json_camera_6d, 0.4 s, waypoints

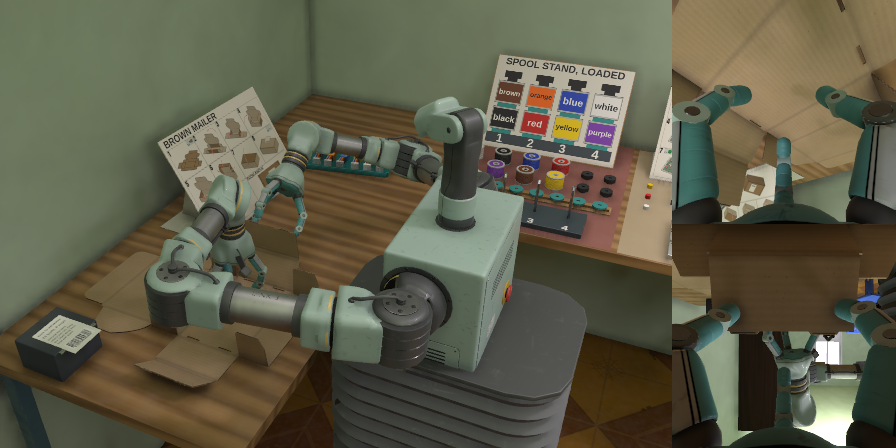R -157 -2 1612, -35 88 -31, 65 -1 -76, 102, tips 0 -57 147, 56 31 146, -49 28 146. L -221 128 1512, -5 76 65, -59 50 -63, 74, tips 0 44 146, 39 -23 147, -40 -23 146. Base. Camera 1817, -1 -84 -54
{"right": {"position": [-0.157, -0.002, 1.612], "rotation": [0.671, 0.471, 0.573, 0.652, -0.006, -0.758], "gripper": 0.102, "thumb": [0.000, -0.057, 0.147], "index": [0.056, 0.031, 0.146], "middle": [-0.049, 0.028, 0.146]}, "left": {"position": [-0.221, 0.128, 1.512], "rotation": [0.805, 0.412, -0.427, -0.592, 0.502, -0.631], "gripper": 0.074, "thumb": [0.000, 0.044, 0.146], "index": [0.039, -0.023, 0.147], "middle": [-0.040, -0.023, 0.146]}, "base": [0.000, 0.000, 0.000]}

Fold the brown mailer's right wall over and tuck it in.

{"right": {"position": [-0.175, -0.010, 1.568], "rotation": [0.816, 0.380, 0.436, 0.446, 0.065, -0.892], "gripper": 0.099, "thumb": [0.000, -0.057, 0.147], "index": [0.050, 0.029, 0.147], "middle": [-0.050, 0.029, 0.146]}, "left": {"position": [-0.207, 0.133, 1.426], "rotation": [0.249, 0.912, -0.327, -0.968, 0.233, -0.090], "gripper": 0.073, "thumb": [0.000, 0.044, 0.147], "index": [0.038, -0.022, 0.147], "middle": [-0.039, -0.022, 0.146]}, "base": [0.000, 0.000, 0.000]}
